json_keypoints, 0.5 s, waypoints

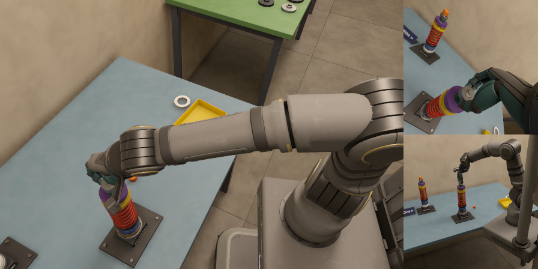R 521 35 306, 0 0 -100, 91 -42 1, 26, tips 13 18 104, 20 57 105, 6 56 105. Base. Camera 320 298 852, 4 -60 -80, -99 -11 4
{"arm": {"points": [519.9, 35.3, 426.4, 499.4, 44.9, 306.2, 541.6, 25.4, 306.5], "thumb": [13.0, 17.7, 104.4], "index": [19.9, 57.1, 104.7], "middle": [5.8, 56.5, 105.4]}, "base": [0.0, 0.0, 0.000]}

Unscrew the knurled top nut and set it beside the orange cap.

{"arm": {"points": [521.5, 35.4, 428.3, 505.2, 31.5, 308.4, 536.2, 38.9, 308.2], "thumb": [13.8, 31.3, 101.8], "index": [18.9, 50.4, 103.9], "middle": [5.1, 49.0, 102.6]}, "base": [0.1, 0.0, 0.000]}
